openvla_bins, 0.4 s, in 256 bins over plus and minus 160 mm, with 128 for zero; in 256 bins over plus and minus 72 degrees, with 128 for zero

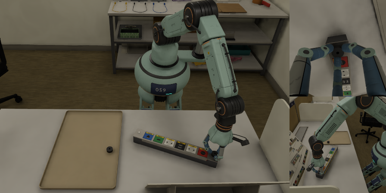R 288 231 998, -2 79 61, -87 28 -40, 22, tips 0 -19 146, 16 9 146, -17 9 146. Base. Camera 855, 2 -79 -62

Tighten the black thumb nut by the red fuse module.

128 128 128 128 128 128 53 128 116 132 144 131 134 118 140 133 128 128 128
